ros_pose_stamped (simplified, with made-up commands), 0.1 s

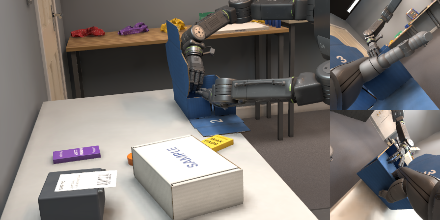R 565 -112 837, 22 7 -97, -7 100 5, 3, tips 13 32 104, 18 47 105, 3 48 105, -10 49 102, -24 49 92. L 536 74 810, 3 -49 -87, -8 87 -49, 39, tips 103 -2 27, 17 -52 105, 2 -54 106, -15 -122 82, -34 -103 72. Base. Camera 829 1513 1270, -9 -95 -29, -99 11 -7
right_pose: {position: {x: 0.5655, y: -0.1121, z: 0.8371}, orientation: {x: -0.032, y: 0.993, z: 0.029, w: 0.112}}
right_gripper: {position: 0.0033}
right_thumb: {thumb_x: 0.0130, thumb_y: 0.0319, thumb_z: 0.1037}
right_index: {index_x: 0.0181, index_y: 0.0474, index_z: 0.1051}
right_middle: {middle_x: 0.0029, middle_y: 0.0482, middle_z: 0.1047}
right_ring: {ring_x: -0.0101, ring_y: 0.0490, ring_z: 0.1017}
right_little: {little_x: -0.0237, little_y: 0.0493, little_z: 0.0919}
left_pose: {position: {x: 0.5358, y: 0.0743, z: 0.8100}, orientation: {x: -0.040, y: 0.967, z: -0.251, w: 0.003}}
left_gripper: {position: 0.0386}
left_thumb: {thumb_x: 0.1028, thumb_y: -0.0017, thumb_z: 0.0270}
left_index: {index_x: 0.0175, index_y: -0.0520, index_z: 0.1053}
left_middle: {middle_x: 0.0017, middle_y: -0.0538, middle_z: 0.1063}
left_ring: {ring_x: -0.0148, ring_y: -0.1218, ring_z: 0.0816}
left_little: {little_x: -0.0339, little_y: -0.1028, little_z: 0.0719}
base: {forward: 0.0000, left: 0.0000, turn_left: 0.000}

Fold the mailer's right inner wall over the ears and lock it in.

right_pose: {position: {x: 0.5653, y: -0.1120, z: 0.8372}, orientation: {x: -0.029, y: 0.993, z: 0.030, w: 0.112}}
right_gripper: {position: 0.0000}
right_thumb: {thumb_x: 0.0187, thumb_y: 0.0673, thumb_z: 0.0807}
right_index: {index_x: 0.0168, index_y: 0.0273, index_z: 0.0947}
right_middle: {middle_x: 0.0038, middle_y: 0.0374, middle_z: 0.0996}
right_ring: {ring_x: -0.0096, ring_y: 0.0442, ring_z: 0.0998}
right_little: {little_x: -0.0235, little_y: 0.0456, little_z: 0.0908}
left_pose: {position: {x: 0.5358, y: 0.0743, z: 0.8091}, orientation: {x: -0.041, y: 0.967, z: -0.250, w: 0.001}}
left_gripper: {position: 0.0374}
left_thumb: {thumb_x: 0.1026, thumb_y: -0.0005, thumb_z: 0.0263}
left_index: {index_x: 0.0174, index_y: -0.0519, index_z: 0.1053}
left_middle: {middle_x: 0.0019, middle_y: -0.0518, middle_z: 0.1060}
left_ring: {ring_x: -0.0146, ring_y: -0.1214, ring_z: 0.0818}
left_little: {little_x: -0.0340, little_y: -0.1028, little_z: 0.0720}
base: {forward: 0.0001, left: 0.0001, turn_left: 0.000}
